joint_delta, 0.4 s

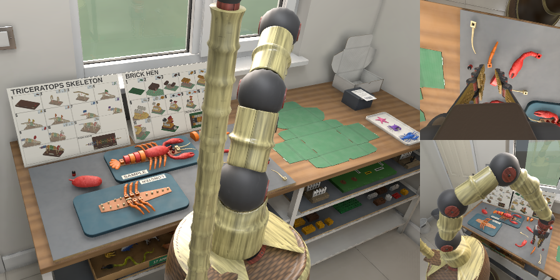R joints 59 25 30 90 0 34 124, 329 -490 77, 0 0 -100, 6 100 0, 26. Torso joints 208. Base. Camera -407 604 1000, 56 -61 -56, -69 -72 9

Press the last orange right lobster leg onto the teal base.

R500506505498500488500500 B500500500
